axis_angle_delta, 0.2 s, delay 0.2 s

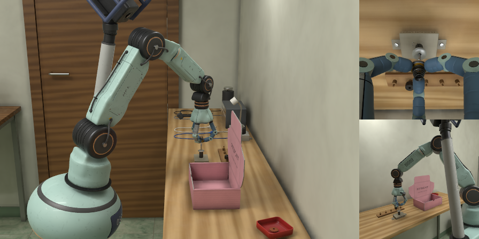R 321 345 90, 1 1 -100, 40 91 1, 20, tips 0 -19 132, 15 8 132, -16 8 133. Base. Camera 394 -1421 681, -9 96 -27, 100 9 0

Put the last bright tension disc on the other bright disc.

position: -0.1 0.0 -0.2; rotation: -0.54 0.84 -0.04 0.3; gripper: 0.5; thumb: 0.0 0.2 -0.1; index: -0.3 -0.2 -0.2; middle: 0.4 -0.3 -0.2
